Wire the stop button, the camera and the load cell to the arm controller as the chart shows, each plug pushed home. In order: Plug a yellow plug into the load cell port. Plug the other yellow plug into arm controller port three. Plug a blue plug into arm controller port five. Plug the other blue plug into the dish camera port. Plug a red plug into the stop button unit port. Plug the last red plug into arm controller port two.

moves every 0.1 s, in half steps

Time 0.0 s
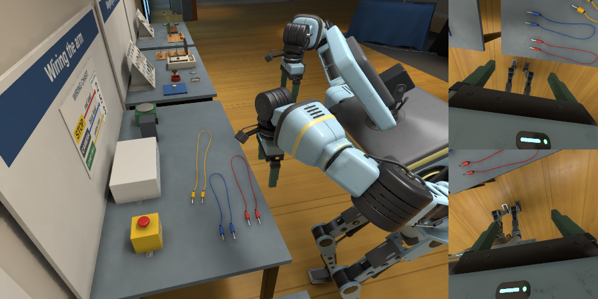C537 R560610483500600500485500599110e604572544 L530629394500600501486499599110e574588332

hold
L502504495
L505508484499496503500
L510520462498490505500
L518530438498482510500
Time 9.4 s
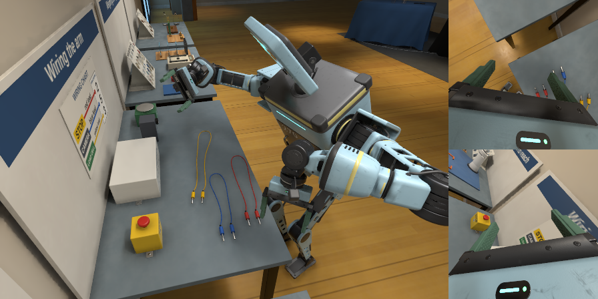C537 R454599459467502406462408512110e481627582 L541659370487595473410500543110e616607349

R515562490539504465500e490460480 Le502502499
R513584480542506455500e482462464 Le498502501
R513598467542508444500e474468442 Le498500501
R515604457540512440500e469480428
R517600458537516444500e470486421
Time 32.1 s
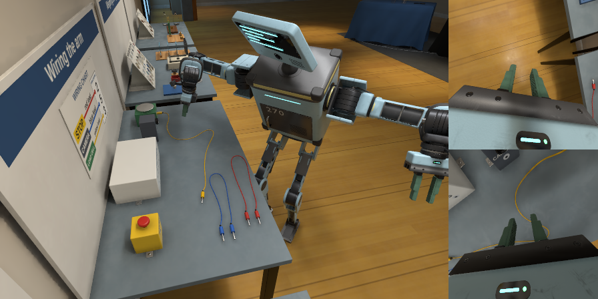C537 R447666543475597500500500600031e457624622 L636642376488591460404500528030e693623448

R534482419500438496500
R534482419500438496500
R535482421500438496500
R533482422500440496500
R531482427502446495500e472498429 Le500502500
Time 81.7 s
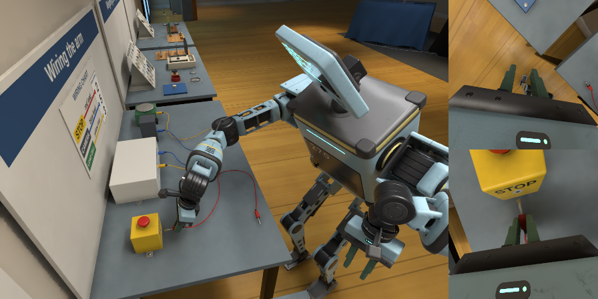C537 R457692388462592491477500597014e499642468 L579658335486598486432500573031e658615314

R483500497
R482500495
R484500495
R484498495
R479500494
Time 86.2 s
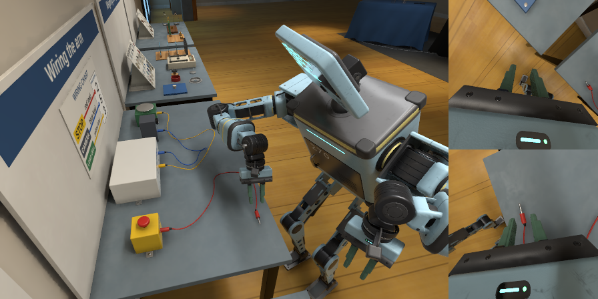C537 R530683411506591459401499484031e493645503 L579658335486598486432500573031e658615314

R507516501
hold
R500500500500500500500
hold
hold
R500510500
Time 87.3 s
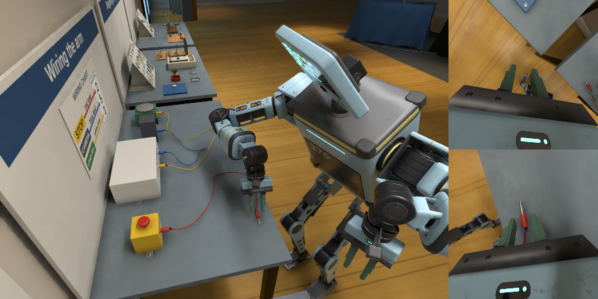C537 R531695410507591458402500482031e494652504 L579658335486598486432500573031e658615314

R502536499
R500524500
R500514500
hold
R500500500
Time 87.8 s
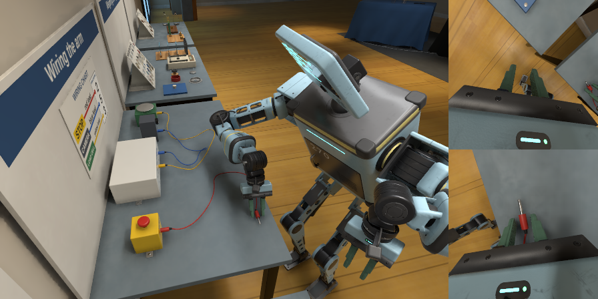C537 R531701410507591458402500482031e496655505 L579658335486598486432500573031e658615314

R500500500500500500469
hold
hold
hold
hold
hold
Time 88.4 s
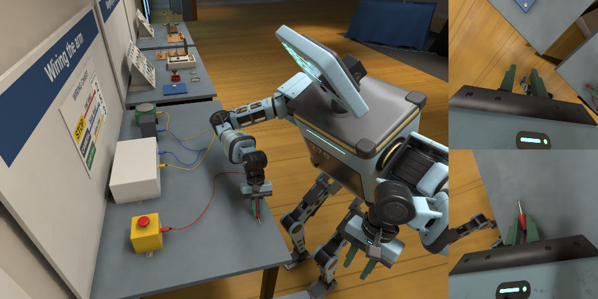C537 R531701410507591458402500482014e496655505 L579658335486598486432500573031e658615314

R498486501
R495468503500504500500
R483440511500516500500e489462505
R466420521503526501500
R443420539503538501500
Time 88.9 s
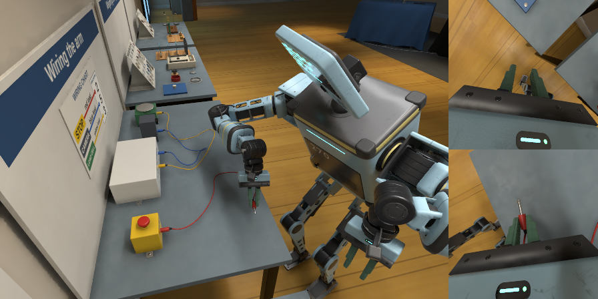C537 R526687414501591458400499496014e493648506 L579658335486598486432500573031e658615314

R425436552502546499500
R413456563500550500500
R407474566500550500500
R405488569503550501500
R401496571503550501500e517480572
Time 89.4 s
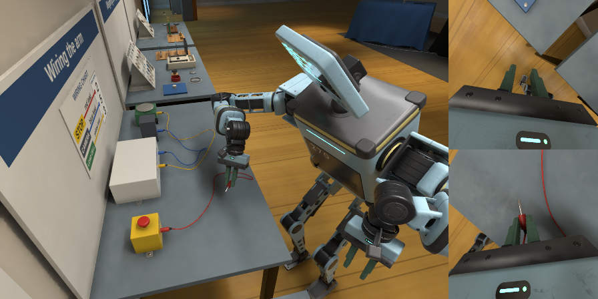C537 R501679431483591463409500541014e495641525 L579658335486598486432500573031e658615314

R401502571503548501500
R403508570502548499500
R403512570502550499500
R402514568501550502500
R399518563501550502500
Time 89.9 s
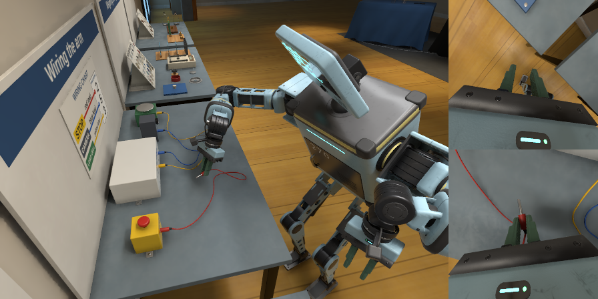C537 R475681449470592475436500577014e500639539 L579658335486598486432500573031e658615314

R399520556500550500500e505496511
R399524549502548499500
R400530542503546501500
R413534527501538502500
R428532513500528500500
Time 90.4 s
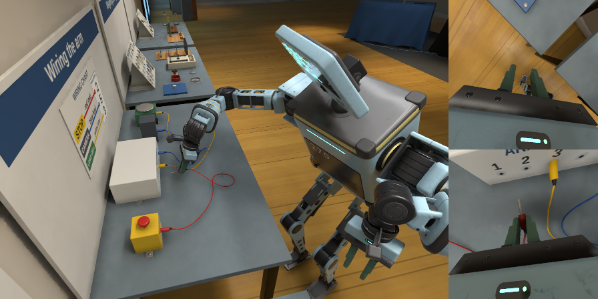C537 R451688459464592488470500595014e500640539 L579658335486598486432500573031e658615314

R452524501500516500500
R472514498
R489506496
hold
hold
hold
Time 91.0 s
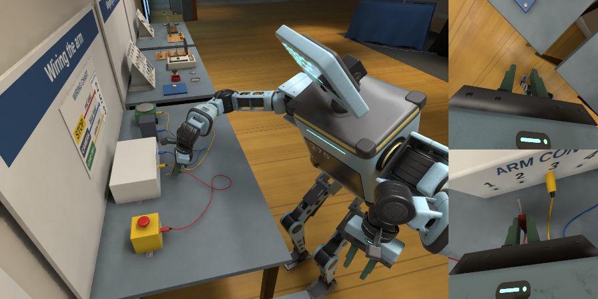C537 R444692459463592491476500597014e499642535 L579658335486598486432500573031e658615314

R495500504
R489500510
R483500511
R479498508
R477498503
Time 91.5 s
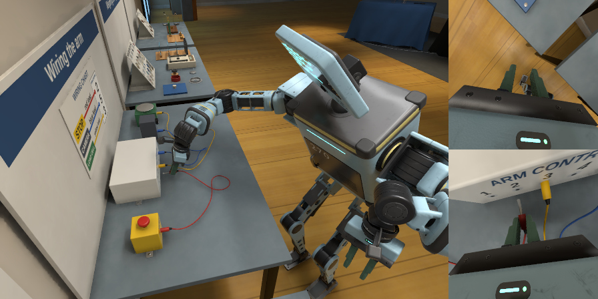C537 R440692462463592491476500597014e499642535 L579658335486598486432500573031e658615314

R478498500
R480500496
R482500495
R482500495
R482500495
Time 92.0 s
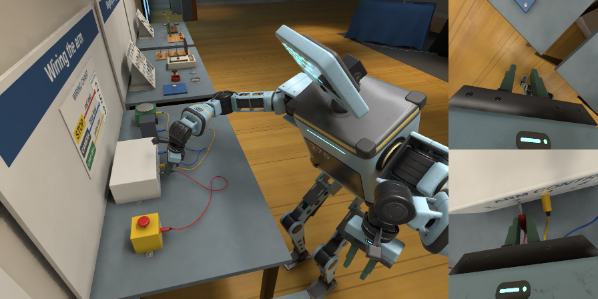C537 R434692461463592491476500597014e497642532 L579658335486598486432500573031e658615314

R484500495
R484500495
R479500494
R475502494e495494489
R475500494
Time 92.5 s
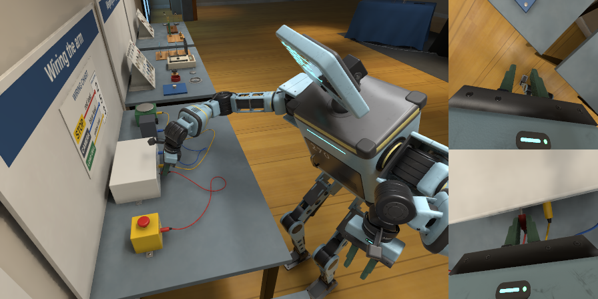C537 R431692460464593492476500597014e496642528 L579658335486598486432500573031e658615314

R472500494
R467500492
R467498492
R477498494
R481498494
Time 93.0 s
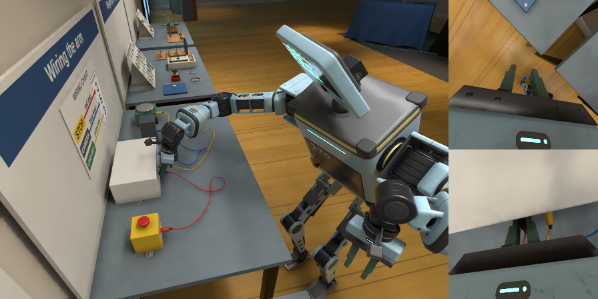C537 R429692459465593492476499597014e495642526 L580658335485598486432500573031e658615314

R487498495
R495498498
R499498498
R502498499
R504498498
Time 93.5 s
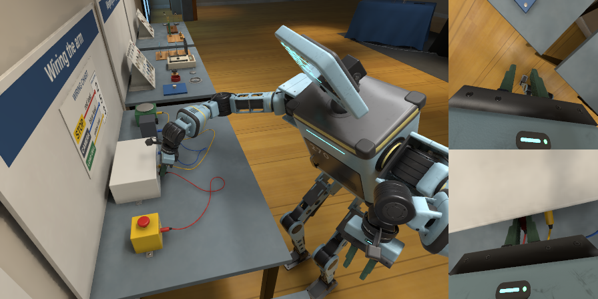C537 R429692459463593491476500597014e496642527 L579658335486598486432500573031e658615314

hold
hold
R501498497498500501517
R499498498
hold
R500498500
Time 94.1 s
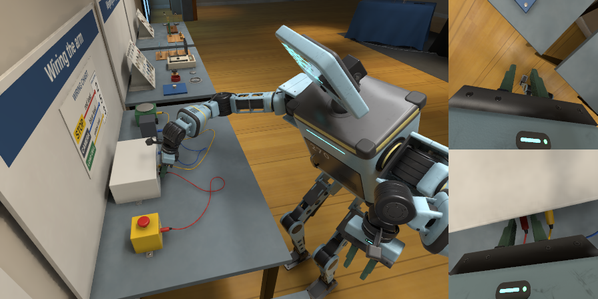C537 R429692459463592491476500597031e496642527 L579658335486598486432500573031e658615314

R504488503
R511474504
R527448505
R542426508
R558414514
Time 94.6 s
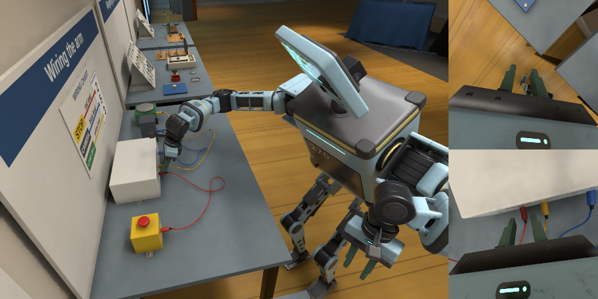C537 R434681460462592491476500597031e497639531 L579658335486598486432500573031e658615314

R571414517e513466540
R578418518e514466538
R580426518501500497524e515470539
R576442518
R563456516502500499540
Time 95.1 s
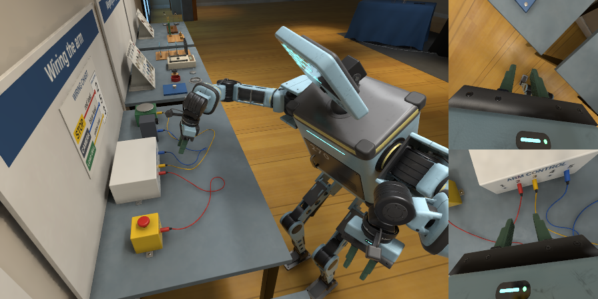C537 R452662465462592491476500597040e500631541 L579659335486598486432500573031e658615314

R543468510500500500530
R525486506
R512494501
hold
R500500500
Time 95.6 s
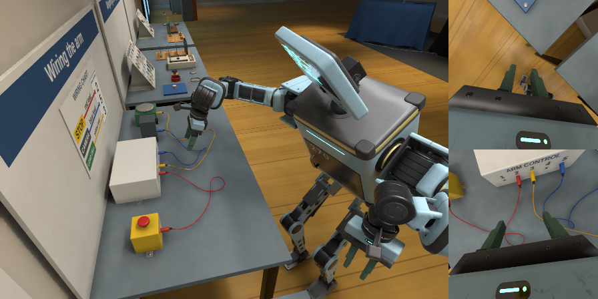C537 R460657467462592491476500597078e502630544 L579658335486598486432500573031e658615314

hold
hold
hold
hold
hold
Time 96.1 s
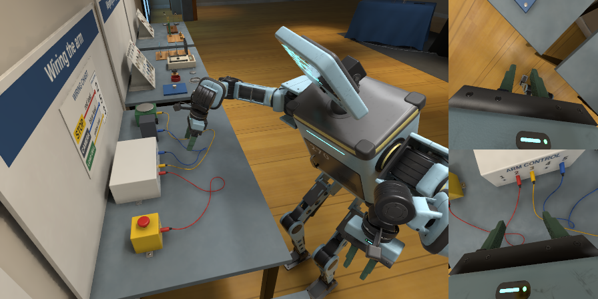C537 R460657467462592491476500597078e502630544 L579658335486598486432500573031e658615314

hold
hold
hold
hold
hold
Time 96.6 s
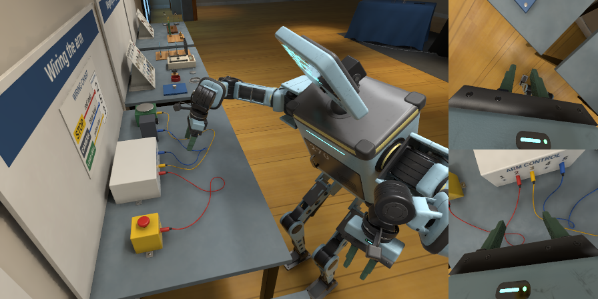C537 R460657467462592491476500597078e502630544 L579658335486598486432500573031e658615314

done
